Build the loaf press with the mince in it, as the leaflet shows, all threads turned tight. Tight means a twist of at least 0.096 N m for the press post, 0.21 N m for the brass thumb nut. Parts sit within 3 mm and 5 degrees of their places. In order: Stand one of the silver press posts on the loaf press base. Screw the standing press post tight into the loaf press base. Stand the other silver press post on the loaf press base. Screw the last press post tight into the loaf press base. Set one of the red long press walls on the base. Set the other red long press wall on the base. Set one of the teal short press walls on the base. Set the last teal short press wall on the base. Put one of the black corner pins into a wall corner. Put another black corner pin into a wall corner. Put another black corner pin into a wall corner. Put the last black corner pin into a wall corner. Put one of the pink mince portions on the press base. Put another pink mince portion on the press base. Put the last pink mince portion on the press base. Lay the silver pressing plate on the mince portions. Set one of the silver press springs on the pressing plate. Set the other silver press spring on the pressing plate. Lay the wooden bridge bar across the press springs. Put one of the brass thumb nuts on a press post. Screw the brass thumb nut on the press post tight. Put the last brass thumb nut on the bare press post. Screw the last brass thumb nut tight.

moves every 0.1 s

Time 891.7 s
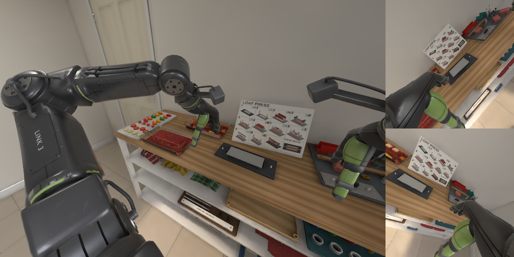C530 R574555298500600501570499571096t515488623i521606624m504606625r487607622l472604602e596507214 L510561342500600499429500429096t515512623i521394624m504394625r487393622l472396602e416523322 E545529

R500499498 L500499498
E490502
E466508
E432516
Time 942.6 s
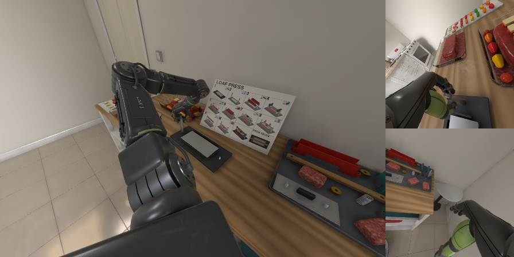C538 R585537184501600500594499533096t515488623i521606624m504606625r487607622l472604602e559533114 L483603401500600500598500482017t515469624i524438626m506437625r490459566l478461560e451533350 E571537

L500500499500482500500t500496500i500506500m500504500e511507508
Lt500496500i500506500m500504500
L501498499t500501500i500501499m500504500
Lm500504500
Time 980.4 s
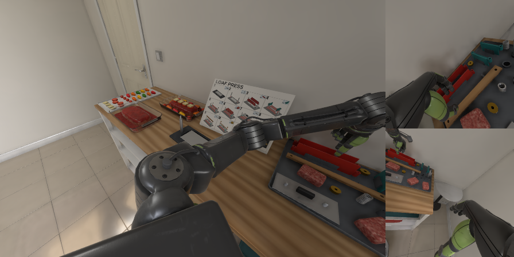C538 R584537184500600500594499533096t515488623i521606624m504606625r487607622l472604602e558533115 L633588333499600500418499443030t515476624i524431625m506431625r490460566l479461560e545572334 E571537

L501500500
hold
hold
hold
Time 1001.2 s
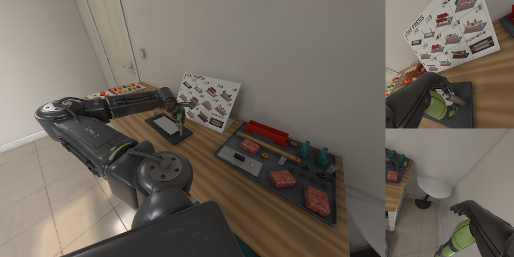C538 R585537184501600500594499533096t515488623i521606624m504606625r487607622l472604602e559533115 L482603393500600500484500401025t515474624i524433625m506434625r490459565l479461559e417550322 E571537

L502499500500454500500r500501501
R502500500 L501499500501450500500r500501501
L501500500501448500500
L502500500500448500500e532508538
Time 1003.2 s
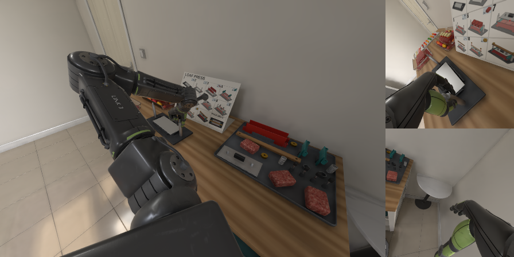C538 R585537184501600500594499533096t515488623i521606624m504606625r487607622l472604602e559533115 L482604393499600499548500412009t517465624i524441625m506439625r490460563l479461557e436526336 E571537

L499498501499551500500m500509496r500500497l501499498
L499499501499549500500t499482493r500500497l500500498
L499499502500544500500r500500497l500500498
L499499502500536500500t498482493r500500497l500500498e489500484
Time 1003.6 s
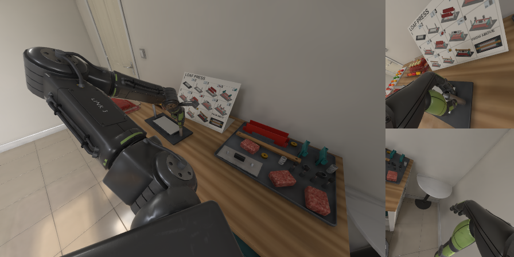C538 R585537184501600500594499533096t515488623i521606624m504606625r487607622l472604602e559533115 L482604393499600499481499402009t518465624i524441625m507440625r490460560l479460554e428523323 E571537

L499499502500532500500
L499499503500530500500r500499498l500499498e487515494
L499499504500529500500e479537497
L499500504500529500500e477554500
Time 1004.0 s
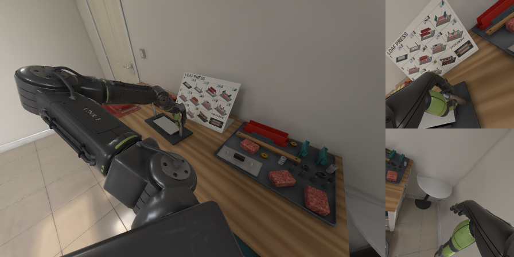C538 R585537184501600500594499533096t515488623i521606624m504606625r487607622l472604602e559533115 L482603393499600500440500420009t518465624i524441625m507440625r491460558l479459552e421530320 E571537

L500501503499532500500t497482493r499499499l500499499e484556505
L501501503499536500500
L501501504499539500500
L502502503498544501500m499508497r500499499
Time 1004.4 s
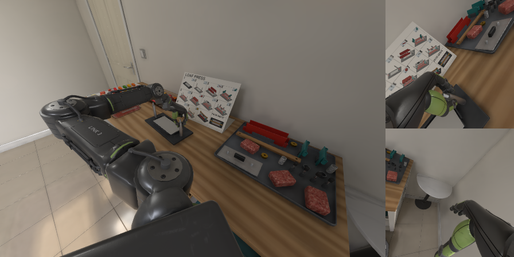C538 R585537184501600500594499533096t515488623i521606624m504606625r487607622l472604602e559533115 L483603394500600501410500456009t518465624i524441625m507440625r490459557l478458552e418550324 E571537

L502502503498547501500
L502502503498542500500
L503501503499531500500
L503501502499517500500t495482493r500499499
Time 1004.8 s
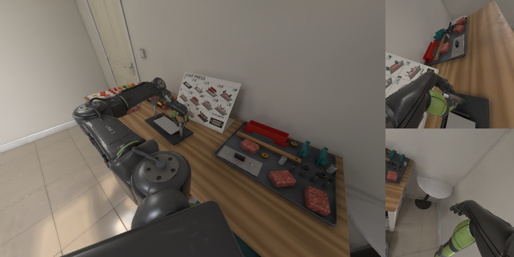C538 R585537184501600500594499533096t515488623i521606624m504606625r487607622l472604602e559533115 L483603394500600501401500516009t518465624i524441625m506441625r490458556l478458551e425557335 E571537

hold
hold
L502501502500499500500t495484494i499505498m500506497
L502501501500498500500t498493498i499502499m500503499
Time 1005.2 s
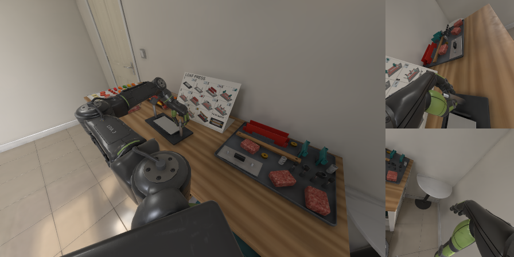C538 R585537184501600500594499533096t515488623i521606624m504606625r487607622l472604602e559533115 L483603394501600501402500518009t518465624i524441625m506440625r490457556l478458551e426557336 E571537

L502501501499496501500t500501500i500499500m500499500
L502501502499493501500t500503500i500497500m500498500
L502501502500483500500t500504500i500495500m500496500
L501500500500472499500t499506499i500494500m500494500r500501502l500501501
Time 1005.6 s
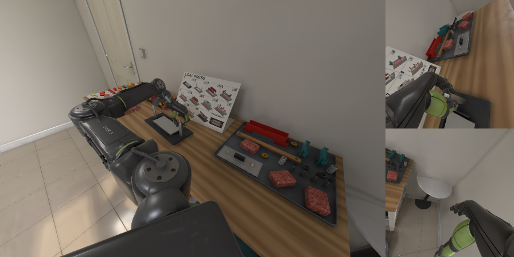C538 R585537184501600500594499533096t515488623i521606624m504606625r487607622l472604602e559533114 L483604394500600501400500505016t518469625i524438625m506438625r490457556l478458551e424556333 E571537

L500498499500461499500t498506500r500502506l500500503
L500497498501454500500t498504500i500498501r500501504l500501503
L501497498501455500500t498501500r500502504l501503504
L502497499501460499500r500501505l501502505
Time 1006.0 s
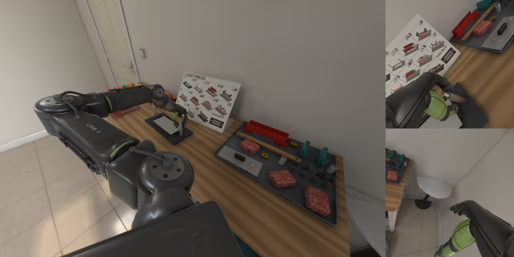C538 R585537184501600500594499533096t515488623i521606624m504606625r487607622l472604602e559533115 L482604394499600500416499446025t516474624i524433625m506433625r490459561l478460555e418546322 E571537

L503497500501463499500
L503498500501466499500r500499503e511459495
L502499500501467499500r500500502l500500502e510474500
L501499500501467499500r500500501l500500501
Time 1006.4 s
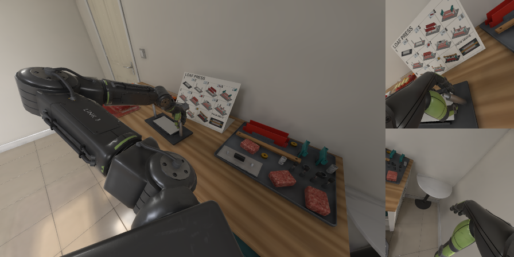C538 R585537184501600500594499533096t515488623i521606624m504606625r487607622l472604602e559533115 L482604393499600500460500409025t515473624i524434626m506433625r490460566l479461559e421531320 E571537

L501499500500466499500
L502499500500462499500
L502499501501455499500
L502499501501449500500
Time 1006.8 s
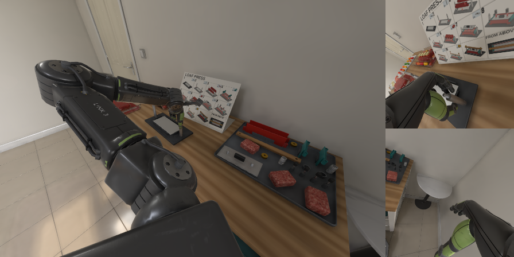C538 R585537184501600500594499533096t515488623i521606624m504606625r487607622l472604602e559533115 L482604393500600500510500400025t515473624i524434626m506433625r490460566l479461560e426529326 E571537

L502499500501446500500
L502500500501444499500
L501500500500444499500
L501500499500447500500t500496501i500506500m500504501
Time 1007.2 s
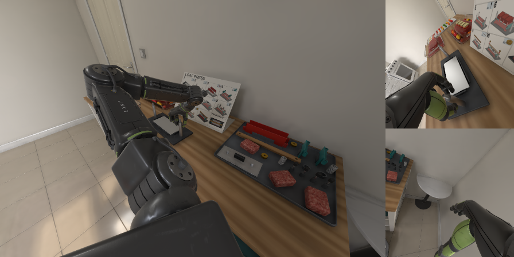C538 R585537184501600500594499533096t515488623i521606624m504606625r487607622l472604602e559533115 L482603393500600500584500446025t515473624i524434626m506433625r490460566l479461560e438533341 E571537

L501500498500455500500e527513524
L501500499499466500500t500495500i500506500m500505500e523501515
L501499499499482500500t500494500i500506500m500506500
L501499499500495500500t500494500i500506500m500506500e506493501
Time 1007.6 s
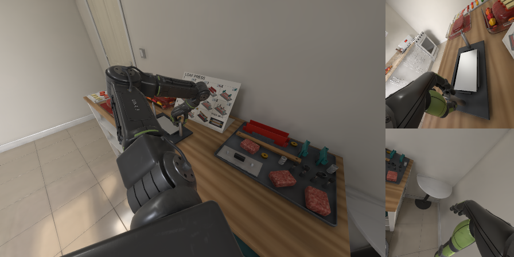C538 R585537184501600500594499533096t515488623i521606624m504606625r487607622l472604602e559533114 L482603393500600499599500484012t515468625i524441626m506440626r490460566l479461560e447536348 E571537

Lt500499500i500507500m500506500
L501499499500501500500t500494498i499503498m500503498
Lt501486495i498506497m500505496r500500498l500500498
Lt501479492i497508495m500507495r500500497l501500497
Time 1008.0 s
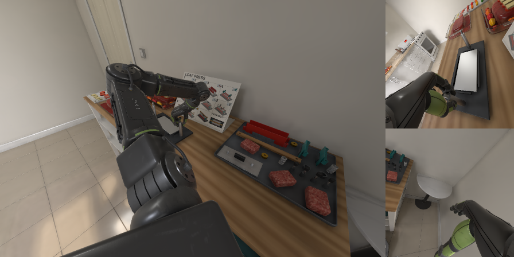C538 R585536184501600500594499533096t515488623i521606624m504606625r487607622l472604602e559533114 L482604393500600499599500483010t516467624i524443626m506441625r490460565l478461558e448534348 E571537

L501498499500504500500t501486495i498507497m500506497
L501497499500515500500t501488496r500500497l501499497
L501496499500528500500r500500497
L501496499500541500500t501487496l500500498
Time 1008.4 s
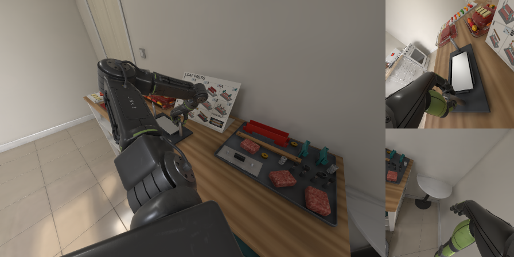C538 R585536184501600500594499533096t515488623i521606624m504606625r487607622l472604602e559533114 L482604393500600499592500462010t516466624i524442625m507440625r490460562l479460555e445531345 E571537

L501496500500549500500t501485495i499509497m499508497r500500497l500500498
L501496500500553500500t501483494m499508496l500500498
L501496499500553501500t501482494i498509497m499508496r500499497l500499498
L501497499499553501500l500499498
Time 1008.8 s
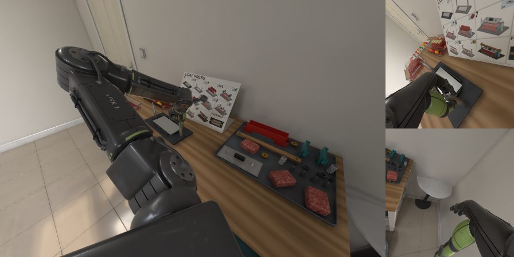C538 R585536184501600500594499533096t515488623i521606624m504606625r487607622l472604602e559533115 L482604393499600499531500405009t516466624i524443625m506441625r491460558l479460553e434523332 E571537

L501497499499551500500
L501497499500544500500r499499499l500499499
L501497499500537500500
L501497500500533500500
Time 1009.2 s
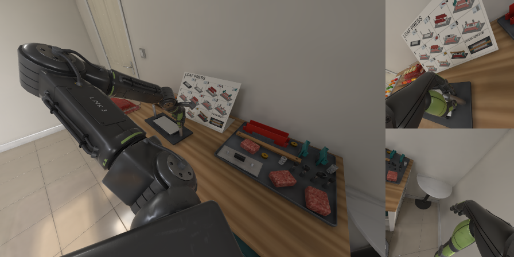C538 R585536184501600500594499533096t515488623i521606624m504606625r487607622l472604602e559533115 L483604393499600500469499405009t516465624i524443625m505441625r490459557l478459551e428521321 E571537

L500497501500530500500r500499499e489511494
L500498501500528500500e478533496
L500498501500529500500
L500499501499532501500
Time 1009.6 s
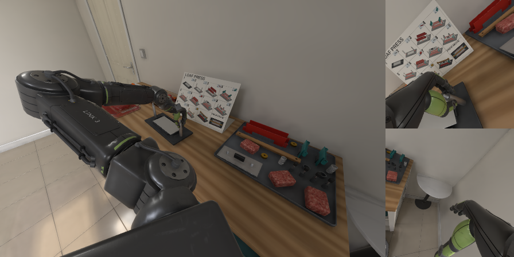C538 R585537184501600500594499533096t515488623i521606624m504606625r487607622l472604602e559533115 L482604393500600500436500423009t517466624i524443625m505441625r490458556l478459551e420532320 E571537

L501499500499535501500t498483494r500499499
L501500500499540501500
L501500500498547501500
L501500500498552501500
